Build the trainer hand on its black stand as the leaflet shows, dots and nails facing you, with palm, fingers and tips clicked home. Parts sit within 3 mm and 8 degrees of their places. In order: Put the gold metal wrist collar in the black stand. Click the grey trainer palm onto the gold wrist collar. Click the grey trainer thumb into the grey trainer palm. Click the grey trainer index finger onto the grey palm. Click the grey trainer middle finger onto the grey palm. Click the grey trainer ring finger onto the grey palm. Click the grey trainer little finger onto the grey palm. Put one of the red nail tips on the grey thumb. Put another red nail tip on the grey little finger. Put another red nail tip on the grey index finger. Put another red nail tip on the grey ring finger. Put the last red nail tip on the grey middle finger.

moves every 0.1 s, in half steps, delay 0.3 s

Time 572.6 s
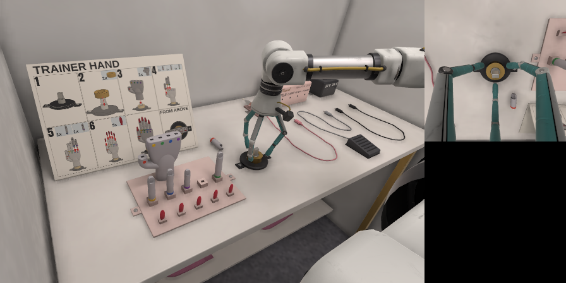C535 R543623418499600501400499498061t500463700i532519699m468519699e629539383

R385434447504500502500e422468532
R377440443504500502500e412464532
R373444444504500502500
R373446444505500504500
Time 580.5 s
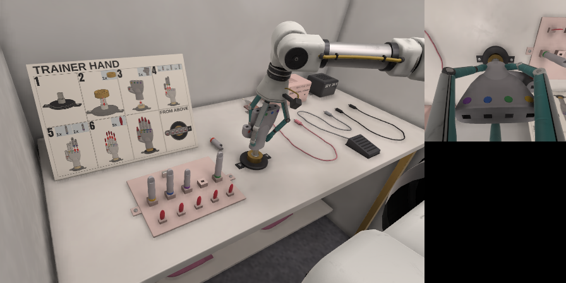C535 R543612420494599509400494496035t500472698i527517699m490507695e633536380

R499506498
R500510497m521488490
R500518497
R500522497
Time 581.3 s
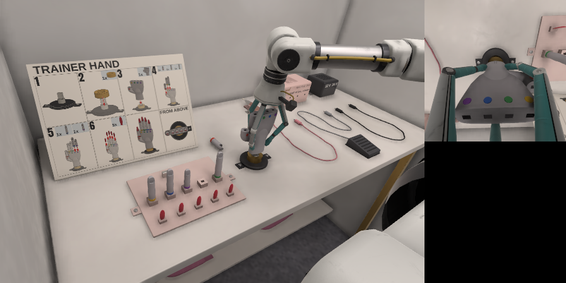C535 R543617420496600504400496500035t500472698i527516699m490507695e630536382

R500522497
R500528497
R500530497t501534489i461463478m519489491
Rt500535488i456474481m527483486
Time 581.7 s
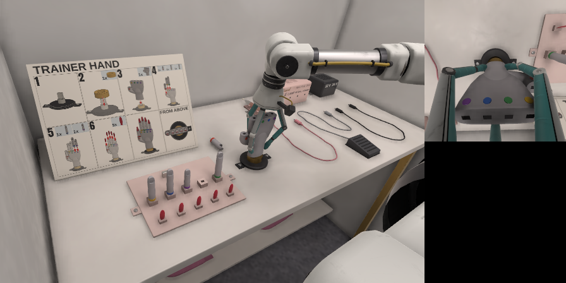C535 R543619420496600504400496500035t500472698i527516699m490507695e630537382

R500518497
R500508497
R499498496
R499490496
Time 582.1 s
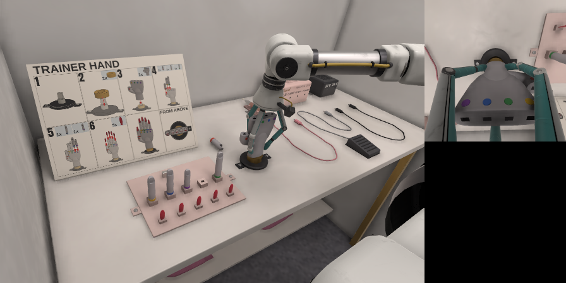C535 R543620420496600505400496500034t500472698i526517698m491506695e630538383

R499490496
R499490496
hold
hold
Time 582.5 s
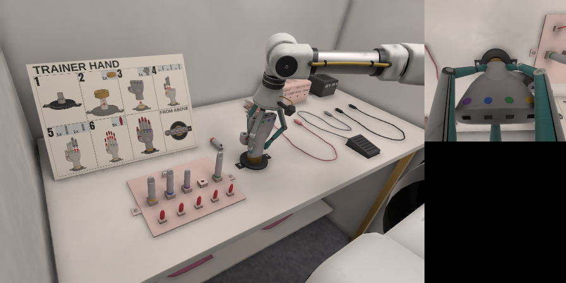C535 R543620420497600504400497499034t500473698i526518699m491507695e630538382

hold
hold
hold
R498494497t500518495i478485493m514491494e500496500
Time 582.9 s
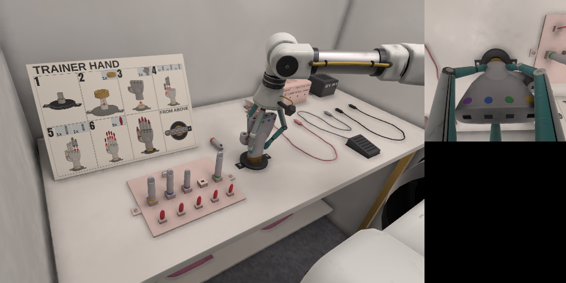C535 R543620420496600504400496499034t500473698i526518699m491507695e630538382

R498496497t500501500i500500501m500500501e500494500
R498498497t500499500i501500500m499500500
R498502497t500499500i500501500m499501500
Rt500499499i501501499m499501499
Rt500499500m498501500
Rt500492500i507503500m486507502
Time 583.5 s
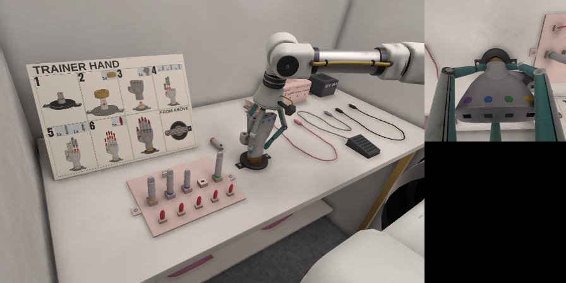C535 R543619420496600504400496500038t500470699i528519700m489508696e630537382

Rt500489501i506501500m481510503
Rt500492501i503500500m484508503
Rt500500501i500498500m491504501
R503490490
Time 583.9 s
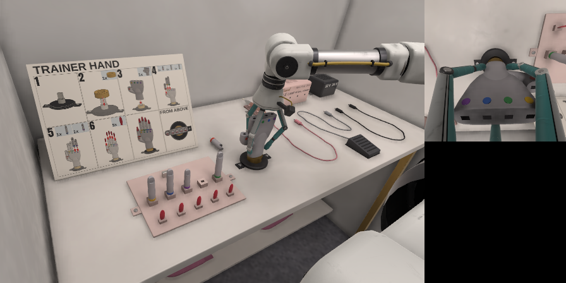C535 R543620420496600504400496500046t500466698i530520699m484510696e630537382

R507476483m498501500
R508454477
R508434480
R506410484
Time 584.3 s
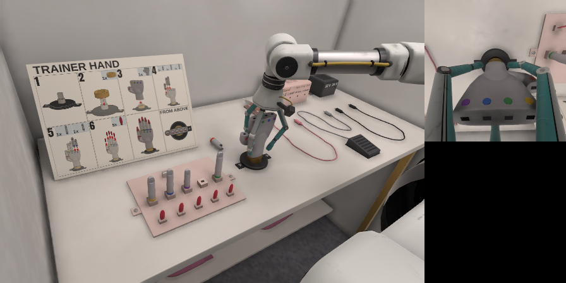C535 R543620420496600504400496500064t500461700i534520699m468519699e630537382

R503386490
R500368493e498458497
R496360495
R477376502499492498500t500506500i495497500m504498500
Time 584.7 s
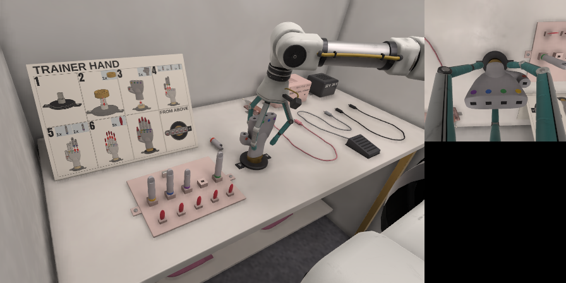C535 R544611417496600504400496500064t500461700i533519699m467519699e633535381

R444404511502480499500t500511500i491495500m509495500
R415450522504468499500t500501500i499499500m501499500
R399496531507460500500t500506499i493496499m507496499
R404536537509454499500t500503500i498499500m501499500e420496536
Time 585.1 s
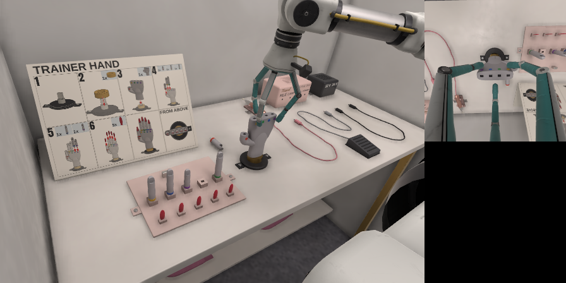C535 R544590417496600504400496499061t500463700i532519699m468519699e631528381

R416564541510452500500t500505500i496498500m503498501
R430584543510450500500t500502500i497498500m502499500
R440598543510450500500t500508498i489494498m511494498
R447606543510454500500t500501500i499500500m501499500
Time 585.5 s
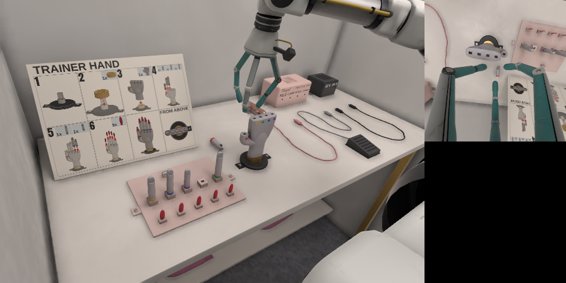C535 R529586422496600506402497479044t500472699i525514699m475514699e618525386

R452610540510462500500m498501501
R462606532508472501500e471544514
R474598522e474540512
R487576512e483530507
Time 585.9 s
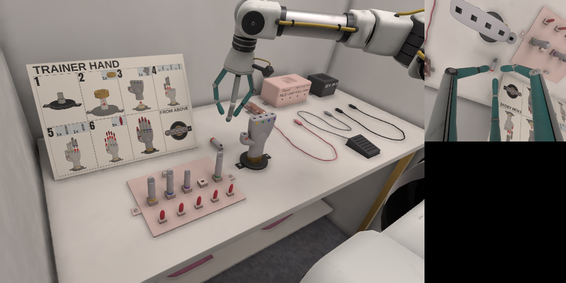C535 R519601430494599509412499453031t500477698i518511698m481511698e609529391

R494544505
hold
hold
hold
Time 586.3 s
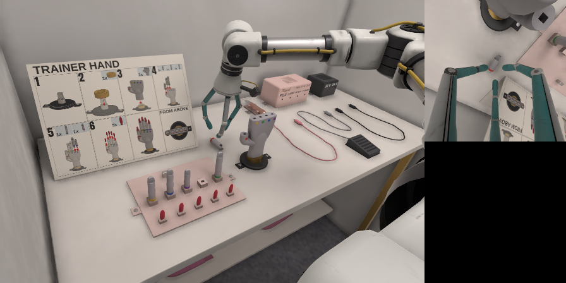C535 R513618434493599511418500443039t500474699i522513699m477513699e604535393

hold
hold
hold
R497516500
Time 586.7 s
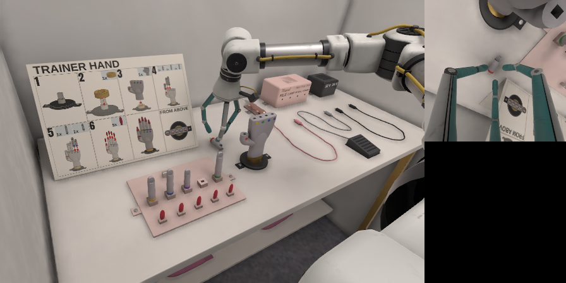C535 R513620435492599512418500443039t500474699i522513699m477513699e604536393

R496534501500498500500
R496548501
R495546504t500502500i499499500m502499500
R496536501t500505500i497498500m504498500
R497524500m504498500
Rt500505500i497498500m504498500
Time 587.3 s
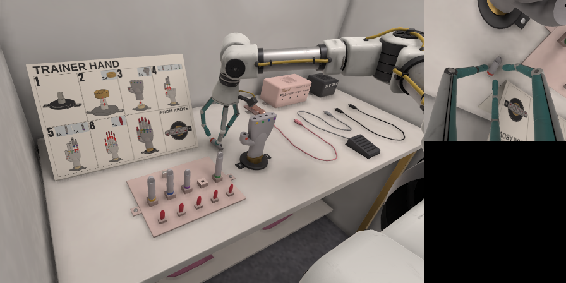C535 R513625435492599511418500442039t500474699i522513699m477513699e603539393

Rt500505500i497498500m504498500
R500500497t500505500i497498500m504498500
R500500497t500499500i497498501m500499500
Rt500501499i500499500m501499499
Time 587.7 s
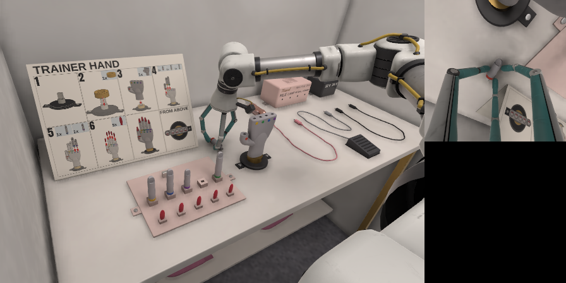C535 R512630436492599511418500442030t500480699i519511699m481511699e602541394

R500502497t500508498i493496498m508494497
Rt500514496i487492495m516491495
Rt500517495i482489493m519488493
Ri484489493m515488494
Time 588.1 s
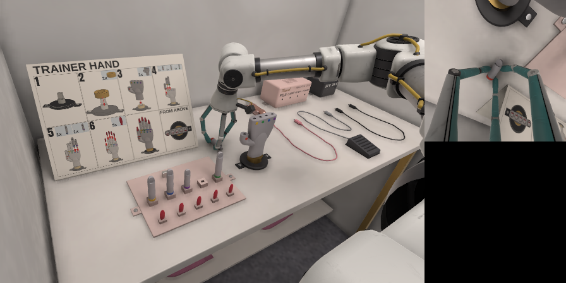C535 R512630436492599511418500442027t500481699i517510700m483510700e602541394

Ri488488494m509488495
Ri492488496m508488496
Ri493488496
Ri494487496m507487496
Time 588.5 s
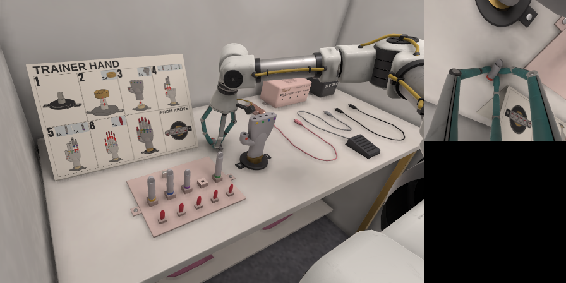C535 R512631436492599512418500442017t500483699i510510698m490509697e602541394

hold
hold
R501474494i494487496m506487497
R504450492
R506426491500504503500e518470494
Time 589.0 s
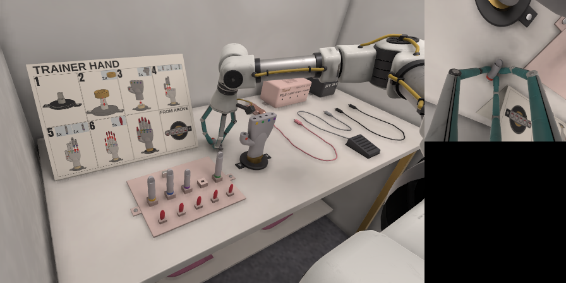C535 R512631436492599512418500442017t500482699i511509698m490509697e602541394

R507412490500508507500t500517494i495486496m505487496
R514398492497522517500
R521386492494536526500i496486496m504487496
R527372490491548536500m503487497
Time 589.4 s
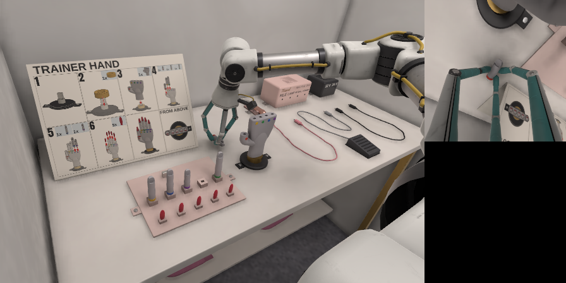C535 R513625435492599511418500443017t500482699i511508698m490508698e604539393

R529362489492552540500e595478461
R531358488490554541500i496488497m502487498e594480457
R531356488490556541500e584480456
R531362488490556541500
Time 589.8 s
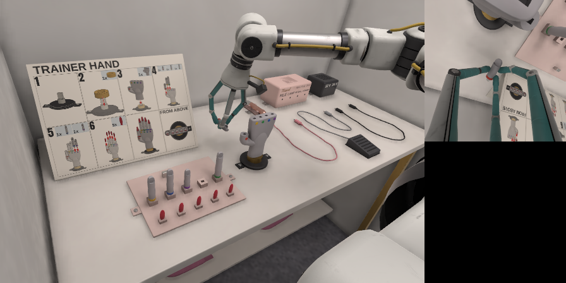C535 R515608434481598512411488457017t500481699i512507697m490507698e614534390

R528370487489554543500
R529394486484552543500
R532418487481552546500
R536446489475550548500
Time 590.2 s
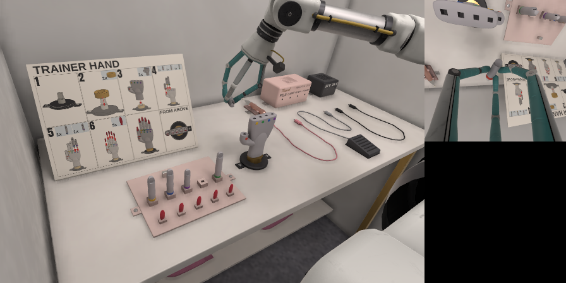C535 R519585433463592516407465487017t500481699i512507698m490507698e628531383

R538466487473548549500
R538478487471546548500
R537488486469546549500
R537492486467544551500
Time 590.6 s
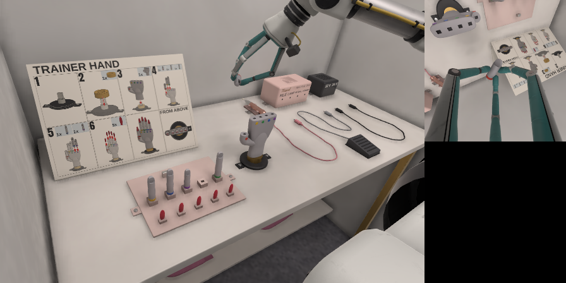C535 R523570432447582521419443517017t500481699i512507698m490507698e640533375

R538496485465542550500
R541502485463538551500
R541506485460536551500e560532420
R541510485457534550500e556532420
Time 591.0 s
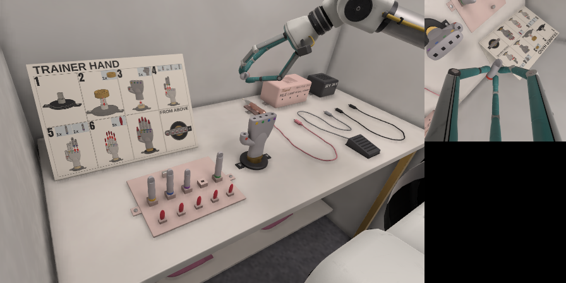C535 R528567430432569524445430546017t500480700i512507698m490507698e653538364

R541514485457532550500e550530422
R541516485455530550500e545530426
R544520483455526550500
R545524484452524550500t500519493m502487497
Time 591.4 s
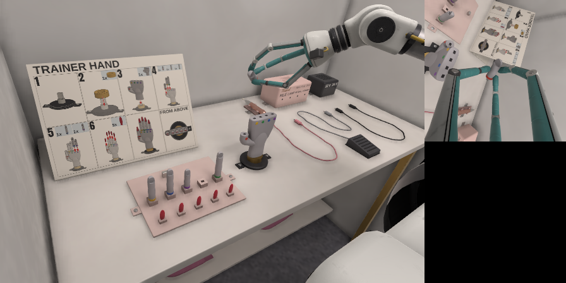C535 R534567429420554527478432570017t500480699i512507698m490507698e662543352

R545528484449520549500
R545530484446518549500
R545532484447516546500
R545536484447514543500
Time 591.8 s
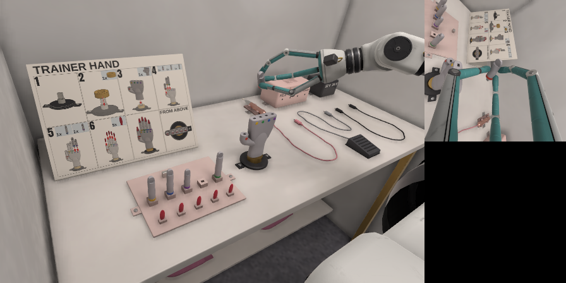C535 R541569427411537528507450586017t500481699i511507698m490507698e669548340

R541542485451510538500e510552459
R528548487465506527500
R516550491
R505538494492500506500
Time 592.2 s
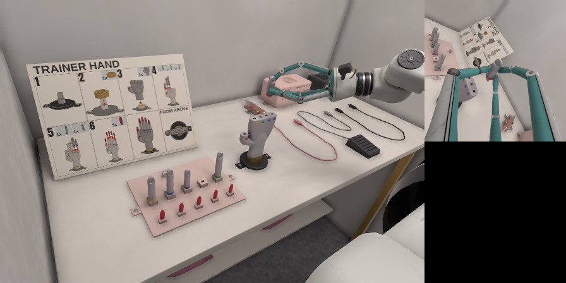C535 R548574425407521529525482595017t500481699i511507698m490507698e672552331

hold
R499506496
hold
hold
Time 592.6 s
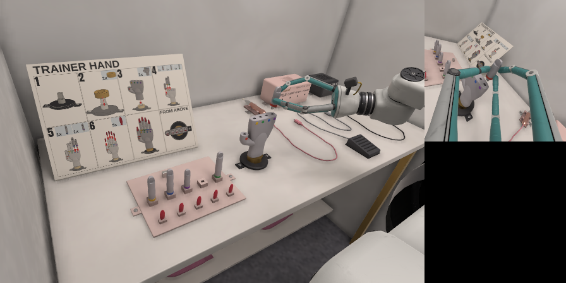C535 R552581424405514529529500596017t500481699i511507698m490507698e672558328

hold
hold
R500496500494502492500
R501498502491504487500
R500498500491504487500
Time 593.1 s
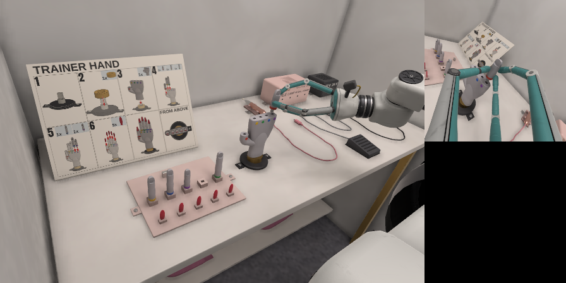C535 R552583423405514528529500596017t500481699i511507698m490507698e672559328

hold
R499496498
hold
hold
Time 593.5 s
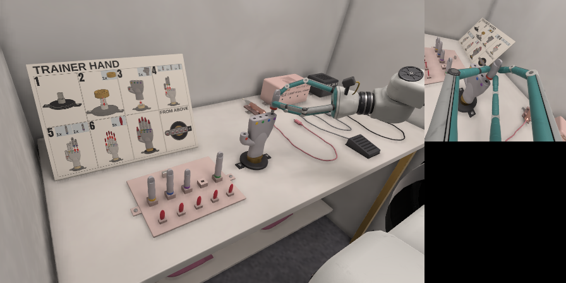C535 R552583424406520529530502595017t500481699i511507698m490507698e673555329

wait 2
R499498496503502500500
hold
R499504496
R499510496
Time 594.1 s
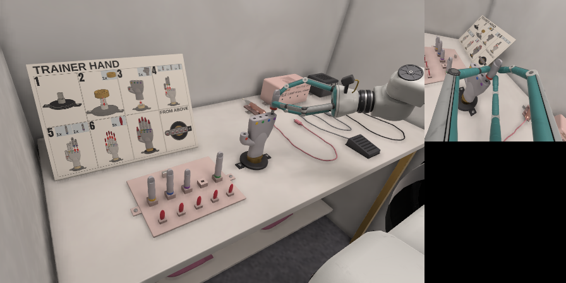C535 R552583424407522529531503595017t500481699i511507698m490507698e673554329

R499514498
R499516498
hold
hold
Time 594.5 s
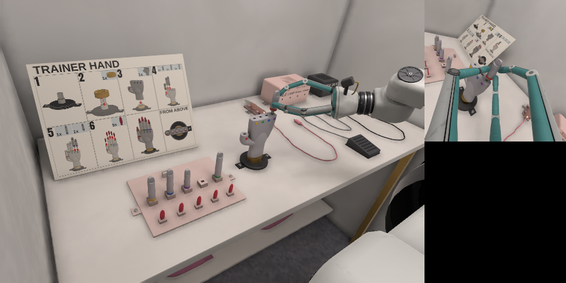C535 R552584424407521530532502595017t500481699i511507698m490507698e673554328

hold
hold
hold
hold
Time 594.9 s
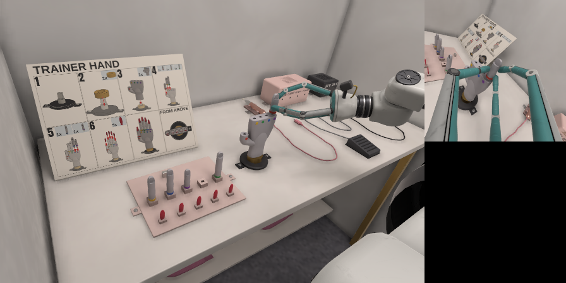C535 R552586424407521530532502595017t500480699i512506698m490507698e673554329

hold
Rt500510497i498494499m501494499
R500498497t500501500i500500501m501500500
Rt500499500i501500500m499500500
